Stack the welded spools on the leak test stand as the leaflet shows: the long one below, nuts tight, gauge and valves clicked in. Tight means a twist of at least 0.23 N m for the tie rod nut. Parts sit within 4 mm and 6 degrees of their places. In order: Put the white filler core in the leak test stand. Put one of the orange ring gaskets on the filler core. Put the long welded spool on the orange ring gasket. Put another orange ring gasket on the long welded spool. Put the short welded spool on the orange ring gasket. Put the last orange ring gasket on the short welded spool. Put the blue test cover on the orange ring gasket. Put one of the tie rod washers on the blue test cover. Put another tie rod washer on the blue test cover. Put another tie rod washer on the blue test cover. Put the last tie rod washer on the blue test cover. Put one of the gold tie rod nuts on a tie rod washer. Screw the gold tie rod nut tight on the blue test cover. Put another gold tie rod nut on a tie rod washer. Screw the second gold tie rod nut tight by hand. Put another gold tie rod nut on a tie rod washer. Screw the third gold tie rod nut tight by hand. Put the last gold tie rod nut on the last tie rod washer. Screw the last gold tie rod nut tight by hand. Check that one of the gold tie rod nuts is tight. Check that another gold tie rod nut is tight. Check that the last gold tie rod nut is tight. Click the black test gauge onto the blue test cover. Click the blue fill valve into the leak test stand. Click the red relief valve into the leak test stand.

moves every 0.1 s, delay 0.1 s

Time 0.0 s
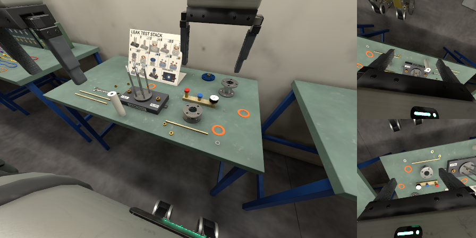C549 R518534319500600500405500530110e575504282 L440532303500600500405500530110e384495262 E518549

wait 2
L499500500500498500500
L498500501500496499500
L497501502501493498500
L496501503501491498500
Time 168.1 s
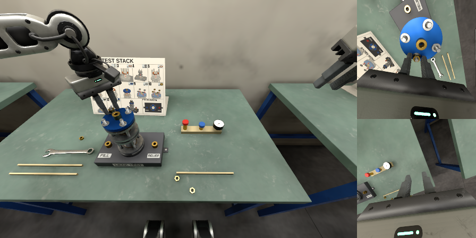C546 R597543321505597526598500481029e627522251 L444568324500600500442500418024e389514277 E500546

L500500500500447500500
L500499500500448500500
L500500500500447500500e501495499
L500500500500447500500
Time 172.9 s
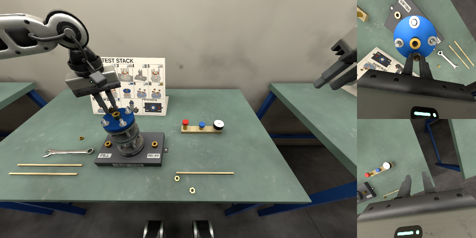C546 R597543321505597525598500481029e628522251 L444568324500600500408500461016e389515277 E500546

L500500499500553500500e501501501
L500500499500553500500
L500500499500549500500
L500500499500530500500
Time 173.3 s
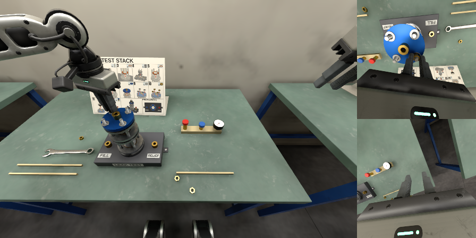C546 R597543321505597526598500481029e627522251 L444568324500600500408500540016e388516277 E500546

L500500499500510500500
hold
hold
L500500499499500500515
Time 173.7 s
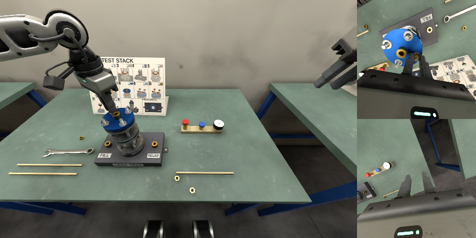C546 R597543321505597526598500481029e627522251 L444568324500600500417500555016e388517277 E500546

L500500499499500500508
hold
hold
L500500500500487500500
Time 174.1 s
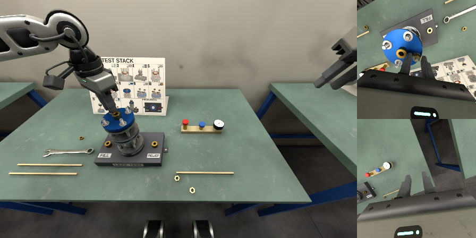C546 R597543321505597526598500481029e627522251 L444568323500600499417501555024e388517278 E500546

L500500500500466500500
L500500500500452500500e501494499
L500500500500448501500
L500499500500448501500
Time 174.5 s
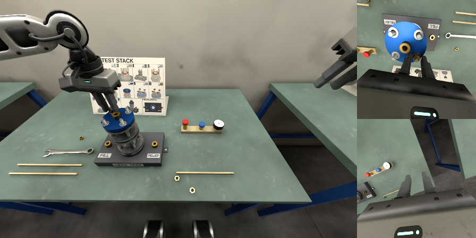C546 R597543321505597526598500481029e627522251 L444568323500600499400500494024e389515277 E500546

L500500501500448500500
L500500501500447500500e501494499
L500500500500447500500
L500499500500447500500
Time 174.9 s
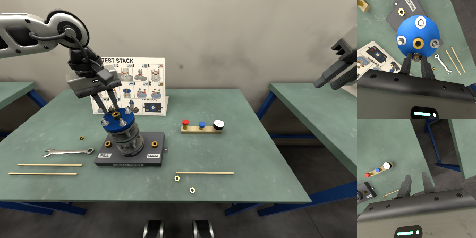C546 R597543321505597526598500481029e627522251 L444568324500600500435500424024e389514277 E500546

L500500500500447500500
L500500500500448500500
L500500500500448500500e501495499
L500500500500447500500
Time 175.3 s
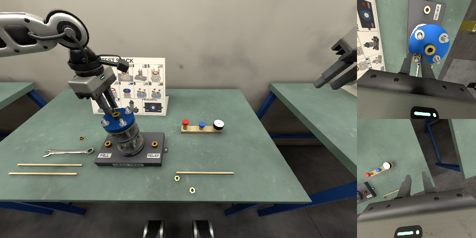C546 R597543321505597526598500481029e627522251 L444568324501600500499500400024e389513277 E500546

L500500500500447501500
L500500500500448501500e501494499
L500500500500448500500
L500500500500447500500
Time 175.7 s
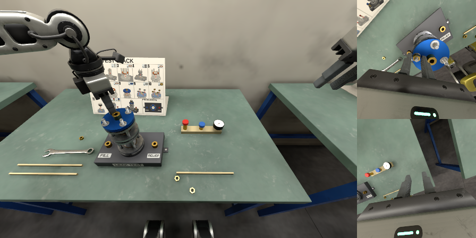C546 R597543321505597526598500481029e627522251 L444568324500600500572500430024e390511276 E500546

L499500500500447500500e501494498
L500500500500448500500
L500500500500448500500
L500500500500447500500e502494499
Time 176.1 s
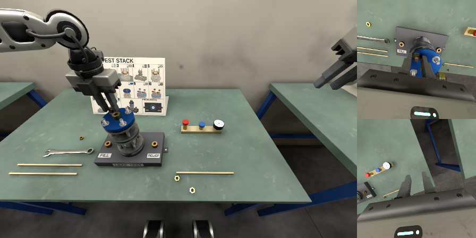C546 R597543321505597526598500481029e627522251 L444568324500600500600500503024e390508276 E500546

L500500500500447500500
L501500499500448500500
L500500500499448500500e503492499
L500499500499447500500
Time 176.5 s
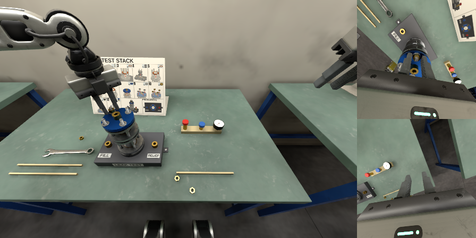C546 R597543321505597526598500481029e627522251 L444568323501600500567500574024e390506275 E500546

L500500500500447501500
L500500500500460501500
L500500500500481500500
hold
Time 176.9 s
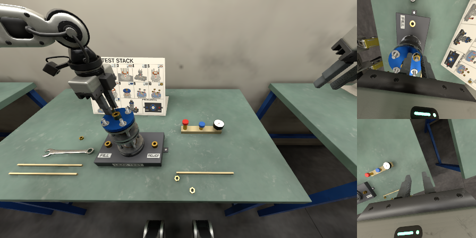C546 R597543321505597526598500481029e627522251 L444568324500600500507500600024e392503275 E500546

hold
L500500500500500500489
hold
hold
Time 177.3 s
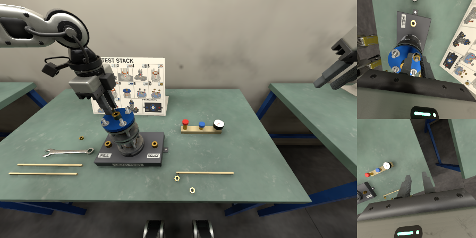C546 R597543321505597526598500481029e627522251 L444568324500600500505500600016e392503275 E500546

hold
L500500500500504500500
L500500500500523500496
L500500500500542500500
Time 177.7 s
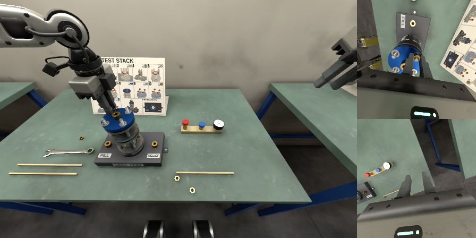C546 R597543321505597526598500481029e627522251 L444568324500600500513500599016e392504275 E500546

L500500500500551500500e498505501
L500500500500552500500
L500500500500552500500
L500500500500553499500e498504500
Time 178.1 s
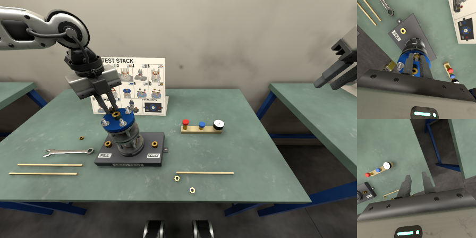C546 R597543321505597526598500481029e627522251 L444568323500600500584500555016e390507276 E500546

L500500500500553499500
L500500500500553500500
L500500500500552500500
L500500500500552499500
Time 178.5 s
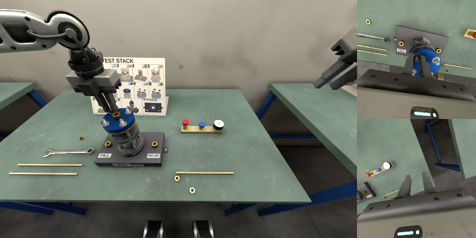C546 R597543321505597526598500481029e628522251 L444568323500600499599500487016e390509276 E500546

L500500500500553499500e499503500
L500500500500553499500
L501500500500552500500
L501500500500552499500
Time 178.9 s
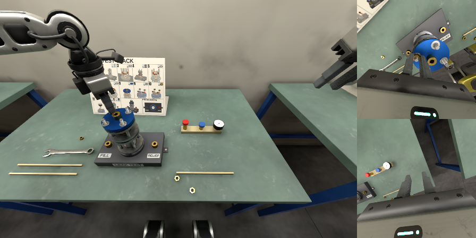C546 R597543321505597526598500481029e627522251 L444568323500600499559500420016e389511276 E500546

L501500500500553499500e499503500
L501500500500553499500
L501500500500553499500
L501500500500553499500
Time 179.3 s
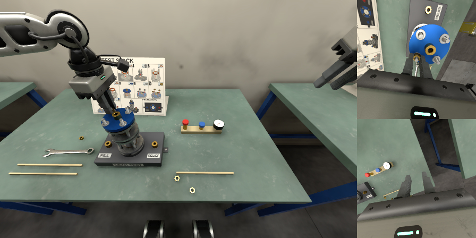C546 R597543321505597526598500481029e628522251 L444568324500600499483499401016e389512277 E500546

L501500500500552499500e499502500
L501500500500552500500
L501500499500553500500
L501500499500553499500
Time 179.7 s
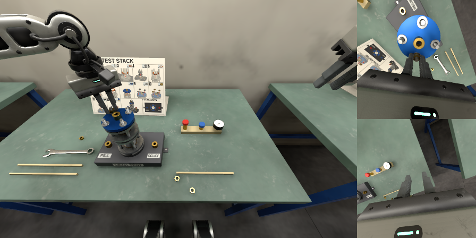C546 R597543321505597526598500481029e628522251 L444568324500600500417500444016e389514277 E500546

L501500499500553499500e499501499
L500500499500553499500
L500500499500552500500
L500500499500549500500
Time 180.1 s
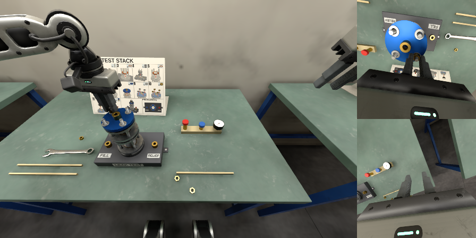C546 R597543321505597526598500481029e627522251 L444568324500600500402500521016e388516277 E500546

L500500499500530500500
L500500499500510500500
hold
hold
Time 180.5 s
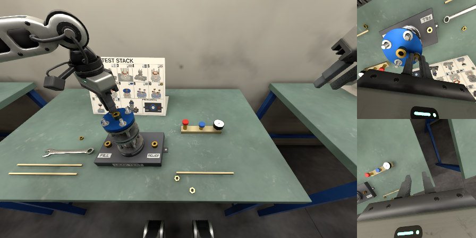C546 R597543321505597526598500481029e627522251 L444568324500600500416500555016e388517277 E500546

L500500499500500500515
L500500499500500500508
L500500500
hold
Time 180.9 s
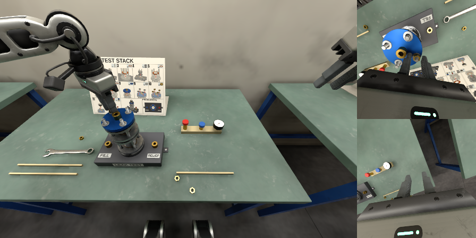C546 R597543321505597526598500481029e627522251 L444568323500600500417500555024e388517277 E500546

L500500500500496500500
L500500500500477500500
L500500500500457500500e501494499
L500500500500449500500
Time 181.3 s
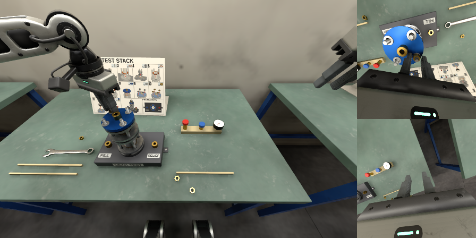C546 R597543321505597526598500481029e627522251 L444568323500600500406500533024e388517277 E500546

L500500500499448500500
L500500500499448500500
L500500500500447500500e501494499
L500500500500447500500
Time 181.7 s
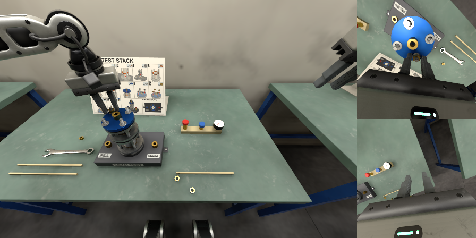C546 R597543321505597526598500481029e627522251 L444568323500600499410500456024e389515277 E500546

L500500500500448500500
L500500500500448500500
L500500500500447501500
L500500500500447500500e501494499
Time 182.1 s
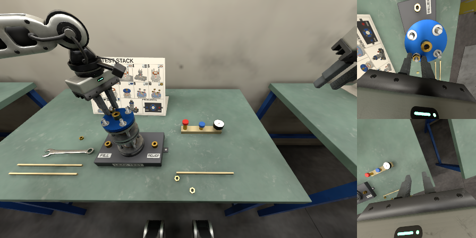C546 R597543321505597526598500481029e627522251 L444568323500600500480500402024e389514277 E500546

L500500500500447500500
L500500500500447500500
L500500500500448500500e501495499
L500499500500448500500
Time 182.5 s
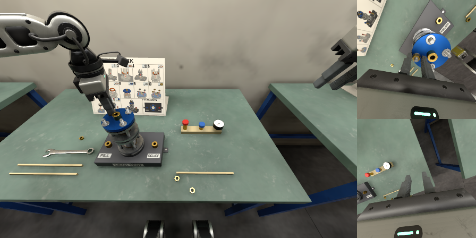C546 R597543321505597526598500481029e627522251 L444569323500600500548500412024e389512277 E500546

L500500500500447500500
L500500500500447500500e502494499
L500500500500448500500
L500500500500448500500
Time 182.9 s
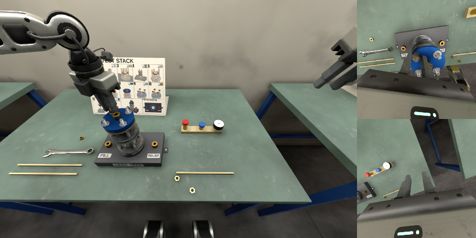C546 R597543321505597526598500481029e628522251 L444568324500600500597500474024e390510276 E500546

L500500500499447500500
L500500500499447500500e502493499
L500500500500448501500
L500500500500448501500
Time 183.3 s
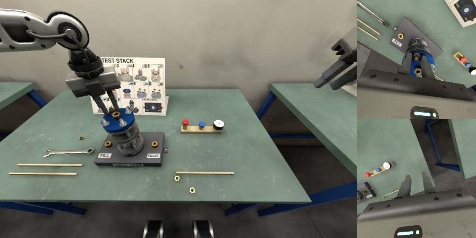C546 R597543321505597526598500481029e627522251 L444568324501600500586500552024e390507276 E500546

L500500500500447500500
L500500500500447500500e503492498
L500500500500451500500
L500499500500470500500
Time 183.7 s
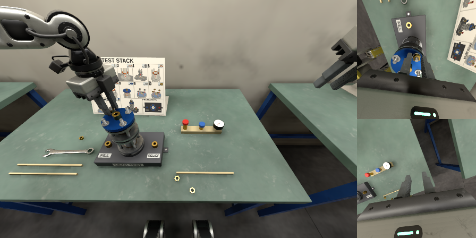C546 R597543321505597526598500481029e627522251 L444568323500600500523500597024e391504275 E500546

hold
L500500500500499500500
L500500500500500500500
L500500500500500500476
hold
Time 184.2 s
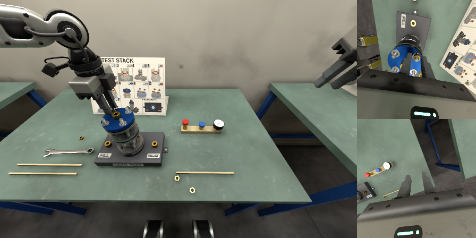C546 R597543321505597526598500481029e627522251 L444568323500600500505500600024e391503275 E500546

hold
hold
L500500500500512500500
L500501500500534500500
